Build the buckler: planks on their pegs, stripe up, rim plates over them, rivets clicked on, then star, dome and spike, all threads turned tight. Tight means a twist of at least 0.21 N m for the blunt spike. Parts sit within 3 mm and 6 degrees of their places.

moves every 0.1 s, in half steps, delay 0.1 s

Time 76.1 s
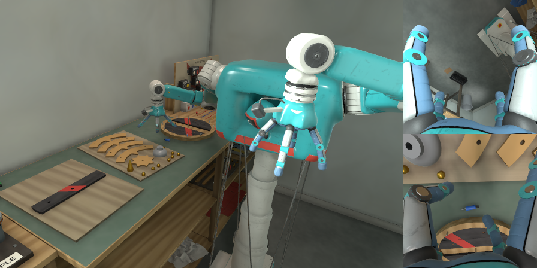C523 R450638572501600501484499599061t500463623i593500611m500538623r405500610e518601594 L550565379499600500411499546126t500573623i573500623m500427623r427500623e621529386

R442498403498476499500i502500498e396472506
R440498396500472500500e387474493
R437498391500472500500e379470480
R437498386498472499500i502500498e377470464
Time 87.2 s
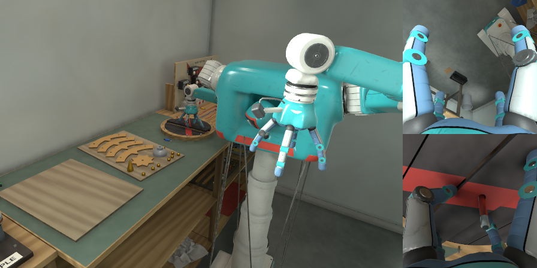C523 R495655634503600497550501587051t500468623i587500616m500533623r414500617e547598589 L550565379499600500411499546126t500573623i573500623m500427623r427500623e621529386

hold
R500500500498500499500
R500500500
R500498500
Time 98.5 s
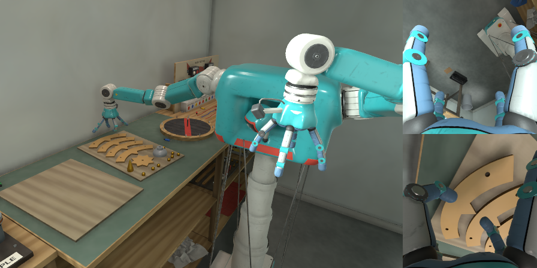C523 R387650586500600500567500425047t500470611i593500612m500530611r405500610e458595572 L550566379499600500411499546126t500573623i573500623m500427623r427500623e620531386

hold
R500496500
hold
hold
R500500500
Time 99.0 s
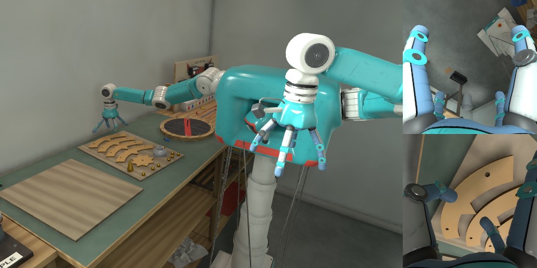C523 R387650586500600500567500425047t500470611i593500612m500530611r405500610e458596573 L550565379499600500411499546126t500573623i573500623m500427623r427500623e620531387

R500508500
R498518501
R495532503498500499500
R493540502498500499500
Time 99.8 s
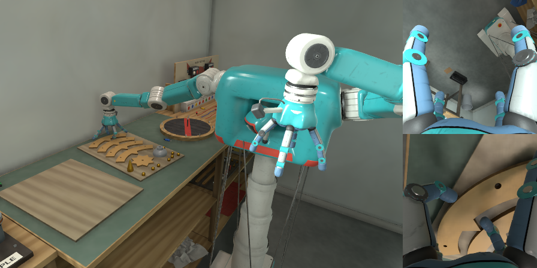C523 R386662586501600498567498425047t500470611i593500612m500530611r405500610e454595568 L550565379499600500411499546126t500573623i573500623m500427623r427500623e620531387

R499510502
Ri502500498
Ri503500498
hold
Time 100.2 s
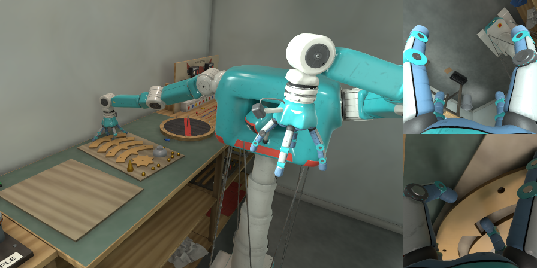C523 R386663586501600498567498426047t500470611i593500612m500530611r405500610e452594566 L550565379499600500411499546126t500573623i573500623m500427623r427500623e620531387

Ri503500497
R502502501i503500497
Ri502500498
Rt500507500i501500499m500492500
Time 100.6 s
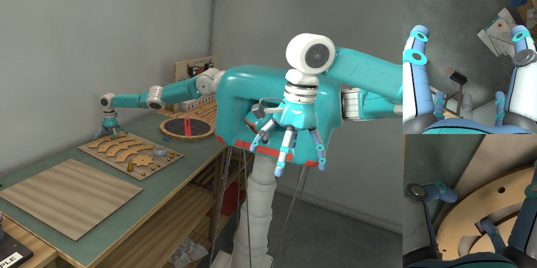C523 R386663586501600498567498426047t500470611i596500609m500531611r405500610e452594566 L550565379499600500411499546126t500573623i573500623m500427623r427500623e620531387

Rt500500501m500498499r499500499
Rt500503498i497500502m500494497r501500500
Rt500507496i495500504m500488494r503500502
Rt500510496i495500504m500485494r505500504
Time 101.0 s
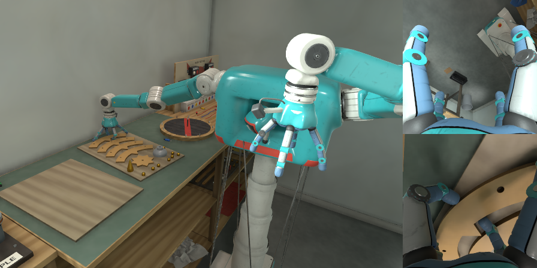C523 R386664586501600498567498425039t500473610i595500609m500526610r406500611e453595566 L550565379499600500411499546126t500573623i573500623m500427623r427500623e620531387

Rt500508497i495500504m500487495r506500505
R502492501i495500504r506500505
R502480501i495500504r507500505
R506460502502496501500i495500504
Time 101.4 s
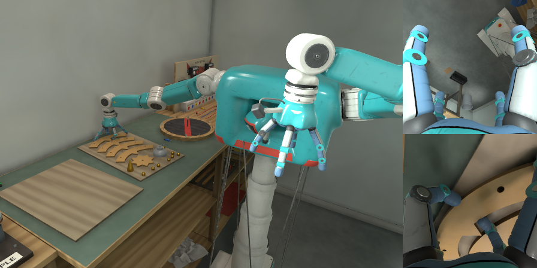C523 R386663586501600498567498425035t500476610i593500611m500524610r409500613e453595566 L550565379499600500411499546126t500573623i573500623m500427623r427500623e620531387

R519438506504488501500m500487493e538514541
R542438513502476501500
R565456520502462501500
R586476526500450500500
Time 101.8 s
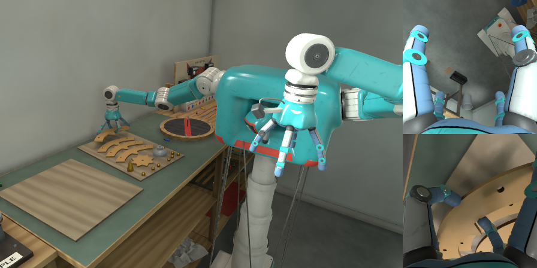C523 R392652588500600500576500434035t500476610i593500611m500525611r410500613e461598575 L550565379499600500411499546126t500573623i573500623m500427623r427500623e620531387

R603488532500438500500
R612492536501432498500e610512563
R616494538499430498500e613504555
R617494536498430499500e615494548
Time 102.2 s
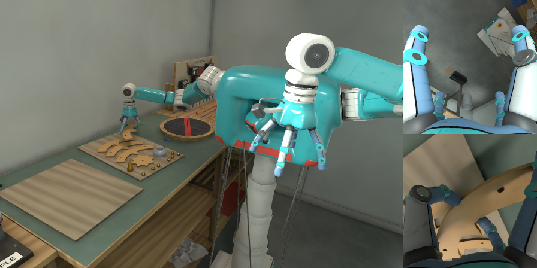C523 R414649596500600501597500475035t500476610i593500611m500525611r410500613e483601589 L550565379499600500411500546126t500573623i573500623m500427623r427500623e620531387

R617494536498432499500
R616494538501432498500
R616494538501430498500e614474524
R610494536498432499500e607492506
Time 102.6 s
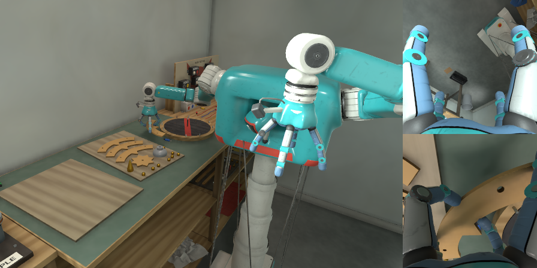C523 R440648604500600501597500526035t500476610i593500611m500525611r410500613e508598599 L550565379499600500411499546126t500573623i573500623m500427623r427500623e620531387

R605494534498436499500e598508488
R591496530501444498500e582508483
R570498524501456498500e561504485
R543506515501472498500e536512484
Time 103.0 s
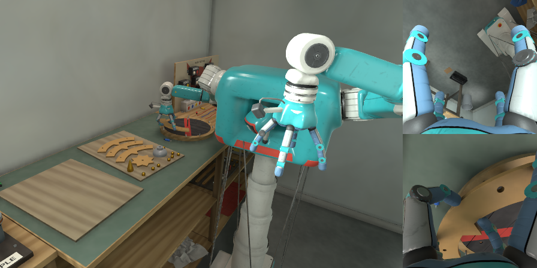C523 R461648610500600500576500565035t500476610i593500611m500525611r410500613e530598598 L550565379499600500411499546126t500573623i573500623m500427623r427500623e620531387

R523518507500486500500e516522482
R508520502
hold
hold
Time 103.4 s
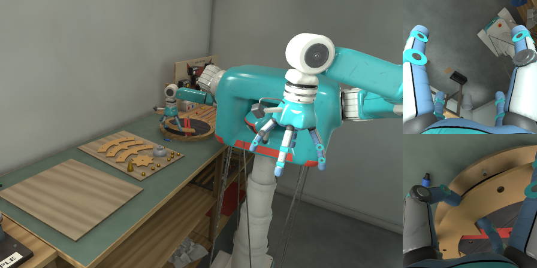C523 R465651612499600500570500572035t500476610i593500611m500525611r410500613e535601595 L550565379499600500411499546126t500573623i573500623m500427623r427500623e620531387

hold
R498498499499500498500
R497500495
R494502492
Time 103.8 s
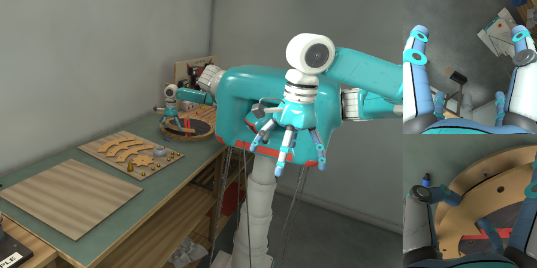C523 R465651612500600500570500572035t500476610i593500611m500525611r410500613e535601595 L550565379499600500411499546126t500573623i573500623m500427623r427500623e620531387

R494502492501500498500
R494502492
R495504490501500498500
R495504490499500498500
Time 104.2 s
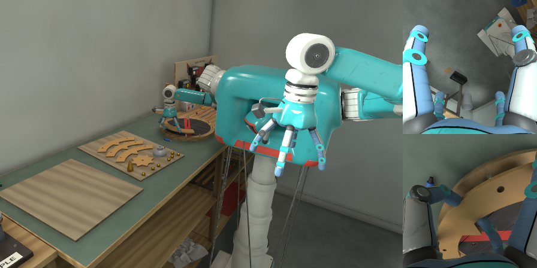C523 R464652610501600500570499572035t500476610i593500611m500525611r410500613e533601595 L550565379499600500411499546126t500573623i573500623m500427623r427500623e620531387

R496504493
R497506495
R501508498501500498500
R500508500
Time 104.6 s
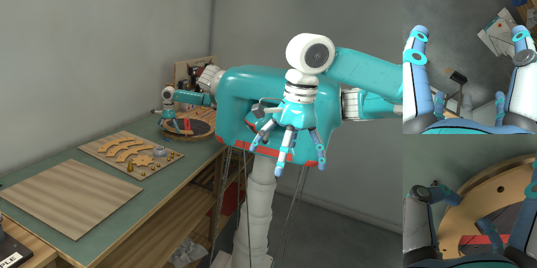C523 R463654608503600499569499572035t500476610i593500611m500525611r410500613e532602595 L550565379499600500411499546126t500573623i573500623m500427623r427500623e620531387

R500508500
R500510500
R500510500
R500510500
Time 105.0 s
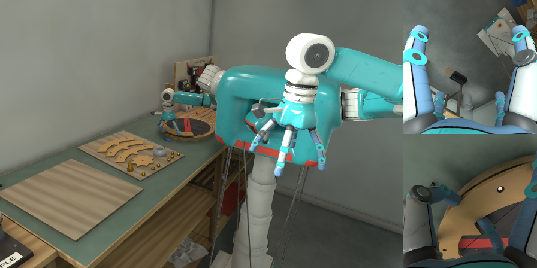C523 R463656608503600499569498572035t500476610i593500611m500525611r410500613e532603594 L550565379499600500411499546126t500573623i573500623m500427623r427500623e620531387

R502510501
R502508501
R500506500
Rt500506498i495500504m500486492
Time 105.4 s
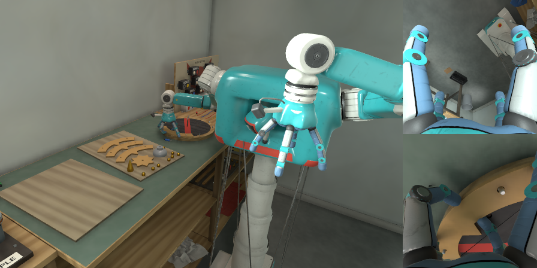C523 R463659608503600500569498572035t500476610i593500611m500525611r410500614e532604594 L550565379499600500411499546126t500573623i573500623m500427623r427500623e620531387

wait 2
Rt500503499i497500502m500492496r503500502
Rt500500499i499500500m500499500r501500500
Rt500499500i500500499m500501500r501500500
Rt500497500i500500501m500502500r500500501
Rt500496500i501500500m500503500r499500499
Rt500496500m500503500r498500499
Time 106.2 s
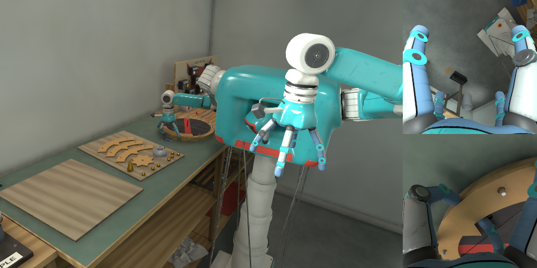C523 R463659608503600500569498572039t500474611i595500610m500527611r409500613e532604594 L550565379499600500411499546126t500573623i573500623m500427623r427500623e620531387

Ri498500501m500503500r499500500
Ri498500501m500503500r501500501
R499492502499502502500
R500478500m500502500e504500499
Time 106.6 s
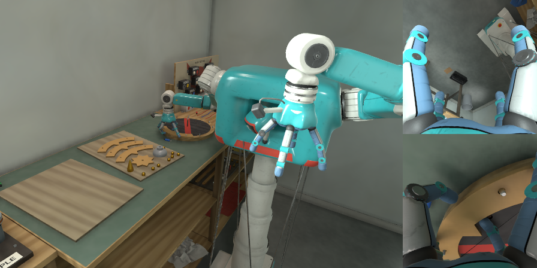C523 R463659608503600499570498572045t500471610i593500611m500529611r408500613e532604594 L550565379499600500411499546126t500573623i573500623m500427623r427500623e620531387

R493466496501506504500m500501500r502500502e500498500
R476460489501518504500m500499500r498500498e485502502
R458464479501532504500t500499500i502500499m500499500r494500495
R440480469499544502500r493500494
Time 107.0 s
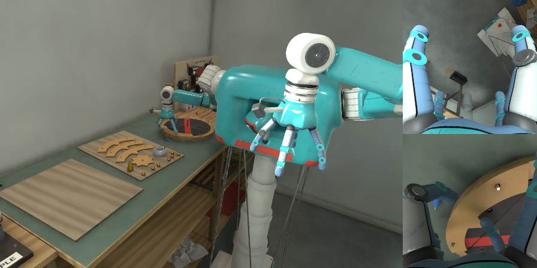C523 R460652606500600500576500565046t500471610i593500611m500530611r411500615e531604594 L550565379499600500411499546126t500573623i573500623m500427623r427500623e620531387

R424492462500556500500t500499501i502500499r494500495
R413498457500566500500i501500499
R407498455500570500500r498500498e409508495
R404498452500572500500e410484506
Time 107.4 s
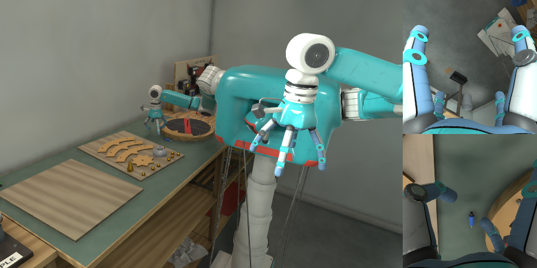C523 R443651598500600500596500527047t500470611i596500609m500530611r405500610e516609592 L550565379499600500411499546126t500573623i573500623m500427623r427500623e620531387

R404498452500572500500i502500498r499500499e410480502
R406498452499572502500e409486489
R406498452499572502500e410486481
R408496453499572502500e408488472
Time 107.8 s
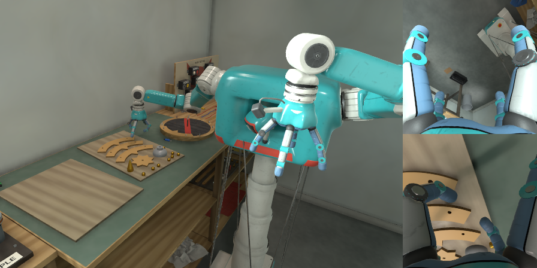C523 R422651588500600500597500474047t500470611i595500610m500530611r404500608e496606592 L550565379499600500411499546126t500573623i573500623m500427623r427500623e620531387

R413496457499570502500e412496460
R422496461500560500500e424500456
R439498469500546500500e439492467
R460500479499532502500e464488483
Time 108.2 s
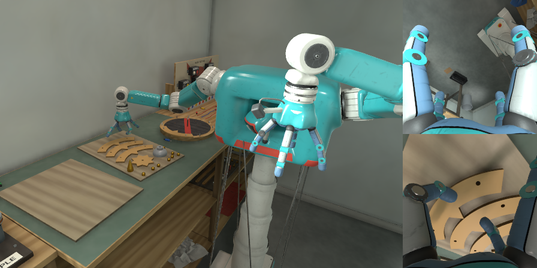C523 R404651578501600500574499433047t500470611i595500610m500530611r404500608e477604584 L550566379499600500411499546126t500573623i573500623m500427623r427500623e620531387

R480500492499518502500e481490492
R492500498
hold
R502498501500500500500
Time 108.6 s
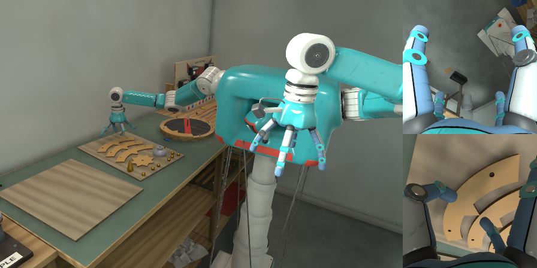C523 R400651576500600500566500425047t500470611i595500610m500530611r404500608e472602581 L550565379499600500411499546126t500573623i573500623m500427623r427500623e620531387

hold
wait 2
R499514502
R499530502
R501540504498498499500
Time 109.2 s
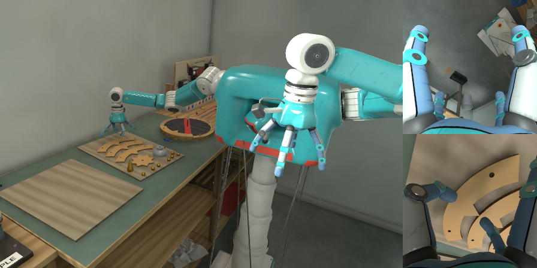C523 R400652576500600500566500425047t500470611i595500610m500530611r404500608e472603581 L550565379499600500411499546126t500573623i573500623m500427623r427500623e620531387

R501542504
R499538502
R500528500
R500514500
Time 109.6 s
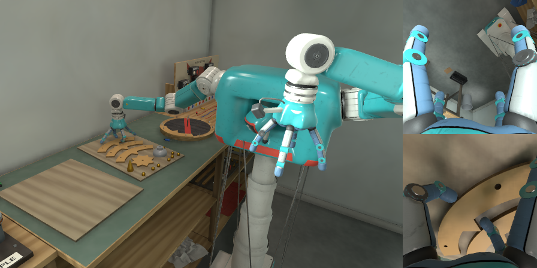C523 R400661577500600499567499426047t500470611i595500610m500530611r404500608e472605579 L550565379499600500411499546126t500573623i573500623m500427623r427500623e620531387

hold
Rm500501501
hold
R502502501500500500500t500503500i502500498m500497501
Rt500507500m500493501
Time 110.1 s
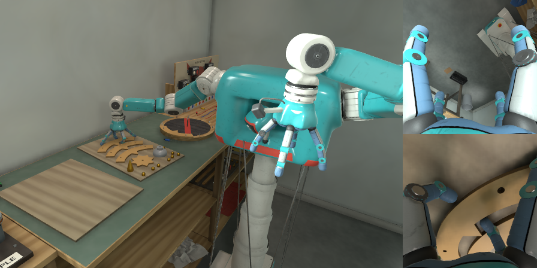C523 R400663577501600499567499426047t500470611i595500610m500530611r404500608e471605579 L550565379499600500411499546126t500573623i573500623m500427623r427500623e620531387

Rt500501499i501500499m500497499r501500501
Rt500506497i499500501m500490496r504500503
Rt500508496i496500503m500487493r505500504
R499498502i494500505r505500504
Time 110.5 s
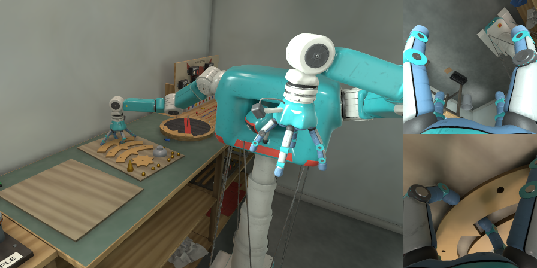C523 R400663577501600499567498426038t500474610i594500610m500525610r405500609e472605579 L550565379499600500411499546126t500573623i573500623m500427623r427500623e620531387

R499496502m500488495r505500504
R500484500t500507497r505500504
R500464500i493500505r505500504
R503436503502500501500i493500505r505500504
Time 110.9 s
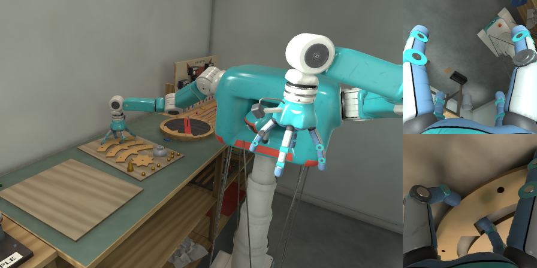C523 R400662577501600499567499426035t500476610i592500612m500524610r407500611e472605579 L550565379499600500411499546126t500573623i573500623m500427623r427500623e620531387

R510414507502504501500m500487493e508480523
R533412523502512501500e528474540
R557424538500520500500e552456564
R581452556500530500500e577462570
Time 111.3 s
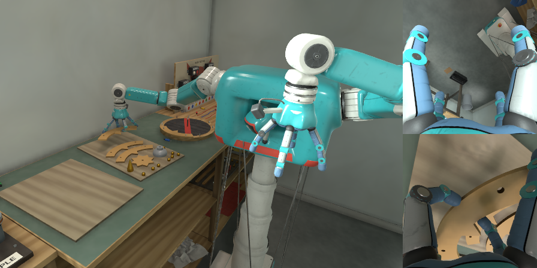C523 R404645580500600501562500422035t500476610i591500613m500524611r407500611e474600585 L550565379499600500411500546126t500573623i573500623m500427623r427500623e620531387

R596480569500536500500e594488554
R604494576498538499500
R608498579498540499500
R609500580500542500500
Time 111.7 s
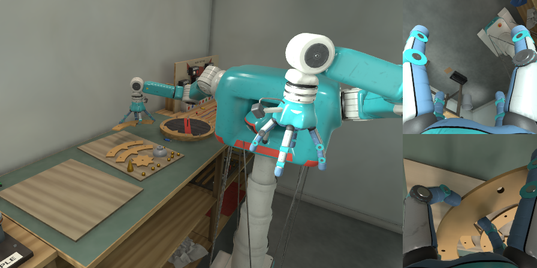C523 R425640595500600500539500408035t500476610i591500613m500524611r407500611e494596597 L550565379499600500411500546126t500573623i573500623m500427623r427500623e620531387

R609498580500542500500e604508509
R609498582500540500500e597514496
R609498582500540500500e592508493
R609498580500542500500
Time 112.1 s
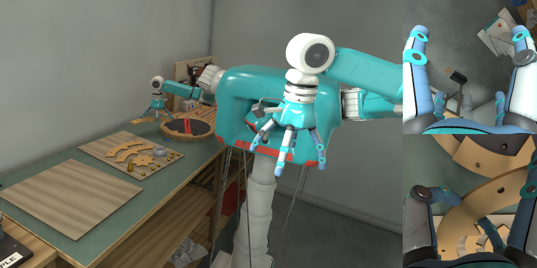C523 R449641612500600500509500400035t500476610i591500613m500524611r407500611e516598599 L550565379499600500411499546126t500573623i573500623m500427623r427500623e620531387

R609498580500542500500
R609498582500540500500
R609498582500540500500
R609498580500542500500e554490487
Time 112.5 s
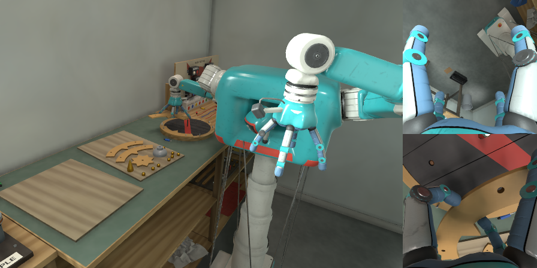C523 R473640630500600500478500402035t500476610i591500613m500524611r407500611e535596598 L550565379499600500411499546126t500573623i573500623m500427623r427500623e620531387

R609498580500542500500e541502483
R609498580501542498500e527504485
R608498579501540498500e523494492
R595500571500536500500e516484501
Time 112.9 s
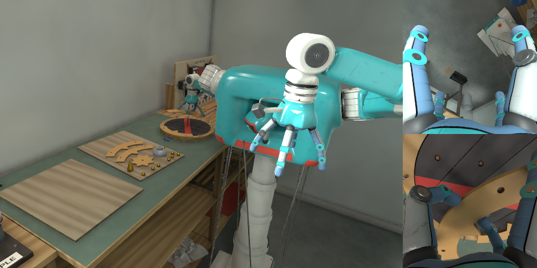C523 R497641647500600500449500414035t500476610i591500613m500524611r407500611e544595594 L550565379499600500411499546126t500573623i573500623m500427623r427500623e620531387

R582504561502532501500e508490502
R561522546502524501500e498502501
R541542531500516500500e490512499
R520544517e484520497
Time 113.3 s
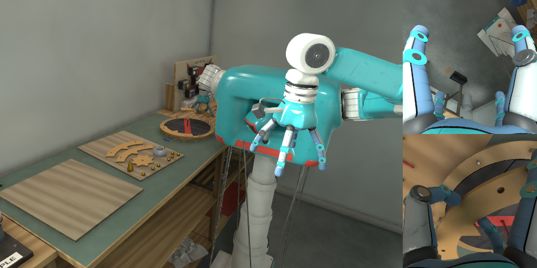C523 R513644658500600500432500427035t500476610i591500613m500524611r407500611e546593595 L550565379499600500411499546126t500573623i573500623m500427623r427500623e620531387

R506536506e483524493
R500518500e489518495
R498504499
hold
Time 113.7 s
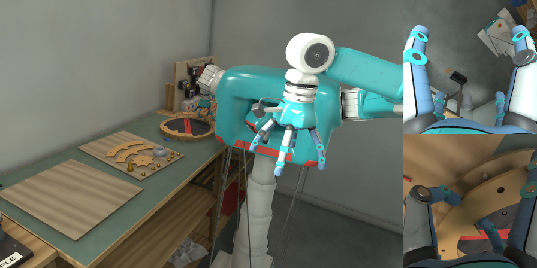C523 R514651660500600500431500428035t500476610i591500613m500524611r407500611e543597594 L550565379499600500411499546126t500573623i573500623m500427623r427500623e620531387

hold
R501498502
R503500505
R503502509
R503502509
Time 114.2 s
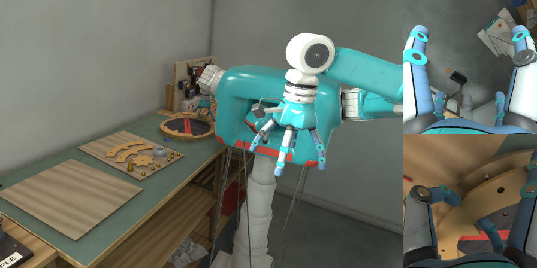C523 R515651660500600500431500428035t500476610i591500613m500524611r407500611e543597594 L550565379499600500411499546126t500573623i573500623m500427623r427500623e620531387

R503502509500498500500
R503504509
R503506509
R502506507498500499500
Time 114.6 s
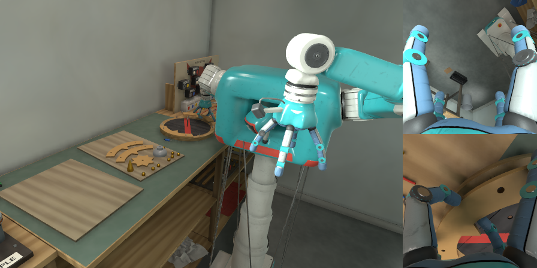C523 R515653662500600500431500427035t500476610i591500613m500524611r407500611e541596595 L550565379499600500411499546126t500573623i573500623m500427623r427500623e620531387

R501508502
R502508501
R500510500
R500510500
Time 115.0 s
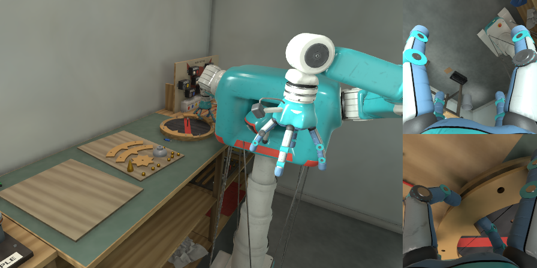C523 R516655663500600499431500427035t500476610i591500613m500524611r407500611e540596596 L550565379499600500411499546126t500573623i573500623m500427623r427500623e620531387

R500510500
R500508500
R500508500
R500510500
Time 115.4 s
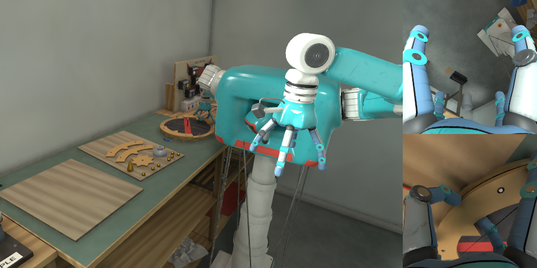C523 R516657663500600499431500427035t500476610i591500613m500524611r407500611e539597596 L550565379499600500411499546126t500573623i573500623m500427623r427500623e620531387

hold
hold
R500498500t500506497i496500503r504500503
Rt500503499i498500502m500493497r502500502
Rt500499500i499500500m500499500r500500501
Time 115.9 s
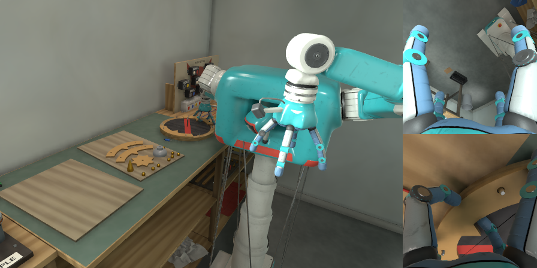C523 R516659663500600499431500427035t500476610i591500613m500524611r407500611e538597596 L550565379499600500411499546126t500573623i573500623m500427623r427500623e620531387

Rt500498500i499500500m500502500
R500498500t500497500i501500499m500503500
Rt500496500i501500499m500504500r504500503
Ri501500499r504500503
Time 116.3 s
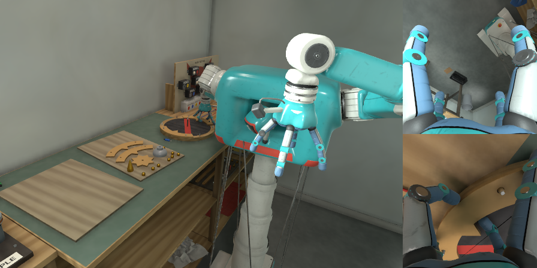C523 R516659663500600499431500427040t500474611i590500614m500527611r407500611e538597596 L550565379499600500411499546126t500573623i573500623m500427623r427500623e620531387

Rr500500499
Ri502500499
R501492498m500500499r497500497
R501476498
